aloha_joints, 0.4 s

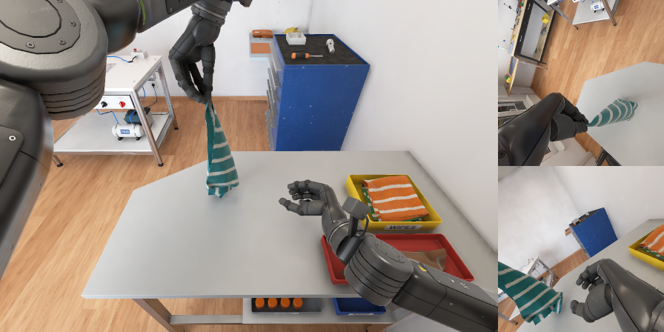R joints 31 51 -54 142 -7 -65 139, 428 -94 180, 52 77 -37, 83 -56 0, 30, tips 15 25 124, 21 69 126, 4 69 126, -13 70 122, -27 72 109. L joints 124 -4 -124 32 118 -115 86, 545 89 364, -39 -18 -90, -35 -88 33, 0, tips 15 -46 125, 21 -54 127, 4 -48 126, -12 -47 121, -28 -49 110. Torso joints 278. Base. Head 0 40. Camera 103 -2 573, 73 0 -68, 0 -100 0
[2.170, -0.078, -2.169, 0.564, 2.067, -2.015, 1.495, 0.00, 0.015, -0.046, 0.125, 0.021, -0.054, 0.127, 0.004, -0.048, 0.126, -0.012, -0.047, 0.121, -0.028, -0.049, 0.110, 0.544, 0.888, -0.939, 2.481, -0.126, -1.138, 2.431, 0.31, 0.015, 0.025, 0.124, 0.021, 0.069, 0.126, 0.004, 0.069, 0.126, -0.013, 0.070, 0.122, -0.027, 0.072, 0.109, 0.278, 0.000, 0.000, 0.000, 0.001, 0.697]

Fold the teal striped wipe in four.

[2.171, -0.044, -2.165, 0.579, 2.134, -2.012, 1.670, 0.01, 0.018, -0.070, 0.115, 0.020, -0.037, 0.120, 0.004, -0.042, 0.122, -0.012, -0.048, 0.121, -0.028, -0.049, 0.110, 0.516, 0.809, -0.964, 2.498, -0.216, -1.259, 2.428, 0.31, 0.015, 0.024, 0.124, 0.021, 0.069, 0.126, 0.004, 0.070, 0.125, -0.013, 0.069, 0.122, -0.027, 0.072, 0.109, 0.278, 0.000, 0.000, 0.000, 0.001, 0.697]
